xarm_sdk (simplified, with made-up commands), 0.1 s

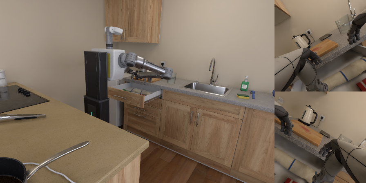R 599 -82 952, 24 13 -96, 97 -1 24, 71, tips 11 7 134, 25 94 136, 7 95 135, -11 95 131. L 601 96 952, 24 -13 -96, -97 0 -24, 72, tips 11 -7 134, 25 -95 135, 7 -95 135, -11 -95 132. Base. Camera -1046 -1164 1400, 77 57 -28, 61 -80 4
right.set_servo_cartesian([599.2, -82.0, 952.4, 165.9, -7.2, 91.3])
right.set_gripper_position(586)
right.move_thumb(11.4, 7.1, 134.1)
right.move_index(25.0, 94.5, 135.6)
right.move_middle(6.6, 95.0, 135.3)
right.move_ring(-11.3, 95.1, 131.3)
left.set_servo_cartesian([600.5, 95.6, 951.9, -165.8, -7.3, -92.0])
left.set_gripper_position(586)
left.move_thumb(11.5, -7.0, 133.7)
left.move_index(24.8, -94.8, 135.1)
left.move_middle(6.6, -94.7, 135.1)
left.move_ring(-11.3, -95.0, 131.7)
base.move(0.0, 0.0, 0.0)

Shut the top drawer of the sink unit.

right.set_servo_cartesian([599.4, -81.7, 973.3, 165.9, -7.1, 91.3])
right.move_thumb(11.3, 7.2, 134.1)
right.move_index(24.3, 94.7, 135.0)
right.move_ring(-11.3, 95.3, 131.3)
left.set_servo_cartesian([600.6, 96.0, 973.8, -165.8, -7.3, -92.0])
left.move_thumb(11.7, -6.6, 133.8)
left.move_index(24.8, -94.6, 135.1)
left.move_middle(6.6, -94.9, 135.2)
left.move_ring(-11.2, -95.2, 131.7)
base.move(0.1, 0.1, 0.0)
